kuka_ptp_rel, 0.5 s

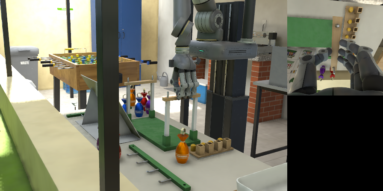R joints -13 30 23 135 -35 21 -37, 362 224 246, -1 5 -100, -5 100 5, 18, tips 0 -21 175, 30 20 178, 0 20 177, -30 19 178. Torso joints 935. Base. Camera 1113 1334 551, -44 -87 -23, -89 45 1

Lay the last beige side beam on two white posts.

PTP_REL {A1 0.04, A2 -0.11, A3 0.03, A4 0.11, A5 0.03, A6 -0.05, A7 0.00}
GRIP(25.0)
SET_thumb({thumb_x 0.0, thumb_y -25.3, thumb_z 8.7})
SET_index({index_x 0.0, index_y 16.1, index_z 4.7})
SET_middle({middle_x 0.0, middle_y 14.9, middle_z 3.8})
SET_ring({ring_x 0.0, ring_y 17.3, ring_z 4.8})
